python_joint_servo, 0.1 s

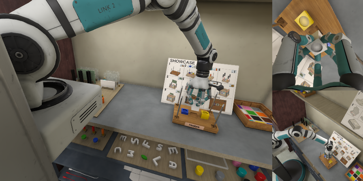R joints 44 59 67 -6 55 -125, 534 -478 122, -7 -5 -100, 9 99 -6, 36, tips 0 -28 147, 24 -8 146, 15 21 146, -15 21 146, -24 -8 146. Torso joints 824. Base. Camera -138 -282 486, 87 20 -46, 25 -97 6
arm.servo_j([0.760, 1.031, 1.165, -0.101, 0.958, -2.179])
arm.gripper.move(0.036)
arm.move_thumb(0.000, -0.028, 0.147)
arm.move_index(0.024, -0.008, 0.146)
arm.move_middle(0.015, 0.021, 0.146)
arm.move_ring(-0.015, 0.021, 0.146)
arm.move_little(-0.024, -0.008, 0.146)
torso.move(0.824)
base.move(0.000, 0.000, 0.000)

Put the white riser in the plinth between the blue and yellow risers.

arm.servo_j([0.767, 1.088, 1.129, -0.112, 0.927, -2.194])
arm.gripper.move(0.021)
arm.move_thumb(0.000, -0.013, 0.140)
arm.move_index(0.005, -0.003, 0.136)
arm.move_middle(0.012, 0.005, 0.140)
arm.move_ring(-0.011, 0.006, 0.140)
arm.move_little(-0.005, -0.003, 0.136)
